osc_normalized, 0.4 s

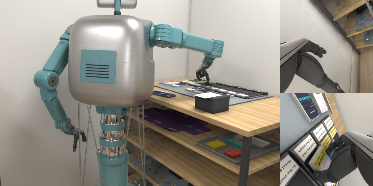R 632 -390 883, 25 -27 -93, 60 80 -7, 34, tips 15 13 124, 15 79 125, 7 45 63. L 100 270 532, 14 0 -99, -99 0 -14, 96, tips 15 12 123, 21 -106 124, 4 -106 125. Base. Camera -1183 -568 1200, 92 32 -22, 33 -94 1

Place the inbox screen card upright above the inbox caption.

[0.028, 0.004, -0.020, 0.006, -0.013, 0.007, 0.60, -0.002, -0.006, 0.000, -0.003, 0.010, 0.001, 0.000, 0.000, 0.000, 0.000, 0.000, 0.000, 0.000, 0.000, 0.000, -1.00, 0.000, 0.000, 0.000, 0.000, 0.000, 0.000, 0.000, 0.000, 0.000, 0.000, 0.000, 0.000]
